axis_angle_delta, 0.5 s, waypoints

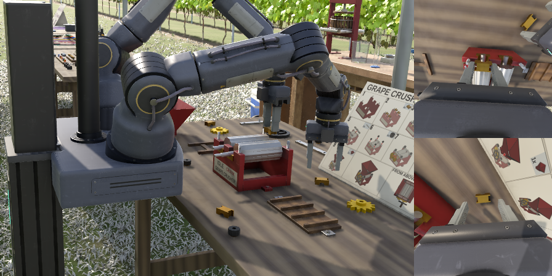R 602 -93 57, 0 0 -100, 85 -52 0, 66. L 502 38 144, 0 0 -100, 1 -100 0, 37. Base. Camera -254 -1259 519, 38 88 -27, 92 -38 4

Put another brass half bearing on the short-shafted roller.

right position: 0.0 -0.1 -3.3; rotation: 0.01 0.03 1.00 1.0; gripper: 5.4
left position: 0.0 0.0 -1.5; rotation: -0.14 -0.99 0.01 0.5; gripper: 0.0
base: 0.0 0.0 0.0
